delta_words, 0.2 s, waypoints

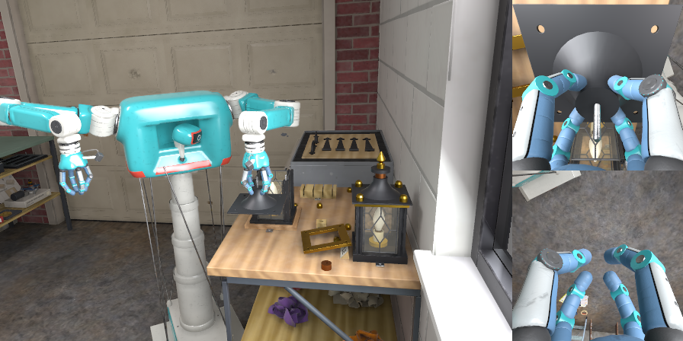R -599 419 1236, 0 100 0, -72 0 -69, 22, tips 0 -18 123, 18 0 124, 0 18 124, -17 0 123. L -20 439 1201, 1 100 1, -83 1 -55, 35, tips 0 23 122, 24 0 122, 0 -25 122, -25 0 122. Base. Camera 645, -2 30 95, 100 6 0

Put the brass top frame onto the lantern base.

R away 1 close 1t500499499i500500500m500500500r500500500 L left 1 down 41 near 2 tipaway 0 close 15t500472483i463500474m500537475r537500475 B500500500
